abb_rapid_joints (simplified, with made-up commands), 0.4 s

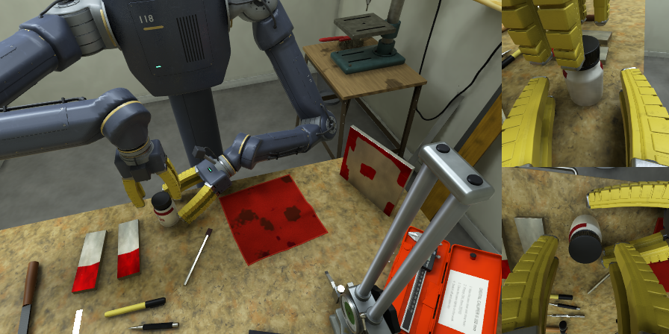R joints 90 35 -96 128 119 -103 128, 433 -122 1001, 0 0 -100, 4 100 0, 67. L joints 19 26 -53 126 -149 45 -20, 423 -99 941, 32 -91 -26, -94 -33 0, 82. Camera 921 23 1549, -68 12 -72, 25 97 -7
T_ROB_R: MoveAbsJ [89.6,35.1,-95.8,128.2,118.5,-103.1,127.6], v10, fine, tool0;
T_ROB_R: g_MoveTo 66.6;
T_ROB_L: MoveAbsJ [19.2,25.5,-52.6,125.5,-149.2,44.8,-20.2], v10, fine, tool0;
T_ROB_L: g_MoveTo 82.5;

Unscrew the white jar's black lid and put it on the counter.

T_ROB_R: MoveAbsJ [87.5,35.1,-96.5,128.0,115.5,-102.4,127.2], v50, fine, tool0;
T_ROB_R: g_MoveTo 66.1;
T_ROB_L: MoveAbsJ [18.6,20.3,-52.9,121.9,-154.1,45.9,-19.7], v100, fine, tool0;
T_ROB_L: g_MoveTo 82.1;
